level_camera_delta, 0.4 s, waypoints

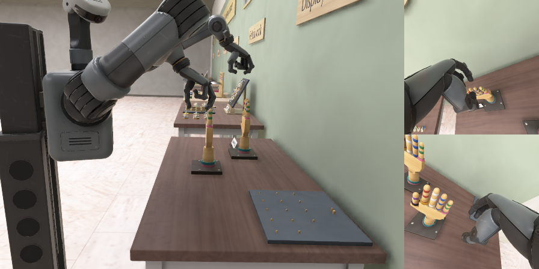R -9 138 1039, -1 100 1, 99 1 -13, 50, tips 17 14 123, 27 80 124, 6 80 124, -13 40 67. L 162 33 1272, 0 100 0, -95 0 -32, 14, tips 17 -25 107, 26 -68 110, 6 -44 75, -13 -40 67. Base. Camera 1156, 1 23 97, 100 -3 0

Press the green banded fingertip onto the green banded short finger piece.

R486535477499494501499t500500500i500500500m500500500r500500500 L500501501500500500499t500500500i500500500m500500500r500500500 B500500500
